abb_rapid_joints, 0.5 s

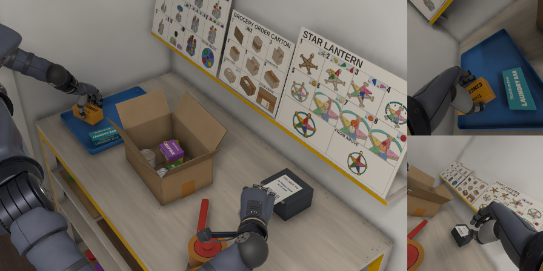R joints 21 58 -5 92 119 -56 -58, 564 -325 1062, 39 51 -77, 47 61 64, 11, tips 15 34 124, 21 60 126, 4 60 125, -13 60 122, -28 62 110. L joints 41 97 -71 120 37 -44 75, 415 474 891, 0 0 -100, -93 -38 0, 49, tips 16 -12 125, 21 -77 125, 4 -77 126, -12 -76 121, -27 -76 109. Torso joints 718. Base. Camera 29 -1054 1993, 38 68 -62, 88 -48 0
T_ROB_R: MoveAbsJ [20.5,57.8,-4.5,92.4,119.1,-56.2,-57.6], vmax, fine, tool0;
T_ROB_R: g_MoveTo 10.7;
T_ROB_R: Set_thumb [15.4,33.9,124.4];
T_ROB_R: Set_index [21.1,59.6,125.7];
T_ROB_R: Set_middle [4.4,59.6,124.9];
T_ROB_R: Set_ring [-12.8,60.1,121.7];
T_ROB_R: Set_little [-28.0,62.2,109.5];
T_ROB_L: MoveAbsJ [40.7,96.6,-70.8,120.0,37.3,-43.8,75.4], vmax, fine, tool0;
T_ROB_L: g_MoveTo 49.2;
T_ROB_L: Set_thumb [16.0,-12.5,124.7];
T_ROB_L: Set_index [21.1,-76.8,125.4];
T_ROB_L: Set_middle [3.6,-76.6,125.5];
T_ROB_L: Set_ring [-12.4,-76.1,121.4];
T_ROB_L: Set_little [-27.5,-75.7,109.3];
Set_torso [717.6];
Set_base [0.0,0.0,0.0];

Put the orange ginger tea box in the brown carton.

T_ROB_R: g_MoveTo 10.8;
T_ROB_R: Set_thumb [15.6,33.7,124.4];
T_ROB_R: Set_middle [4.4,59.7,125.0];
T_ROB_R: Set_ring [-12.8,60.0,121.8];
T_ROB_L: MoveAbsJ [49.5,97.1,-51.2,118.4,70.0,-58.8,53.4], vmax, fine, tool0;
T_ROB_L: g_MoveTo 34.4;
T_ROB_L: Set_thumb [15.2,-30.2,122.2];
T_ROB_L: Set_index [20.9,-67.3,124.1];
T_ROB_L: Set_middle [3.7,-71.2,124.4];
T_ROB_L: Set_ring [-12.8,-73.4,121.1];
T_ROB_L: Set_little [-27.3,-75.3,109.3];
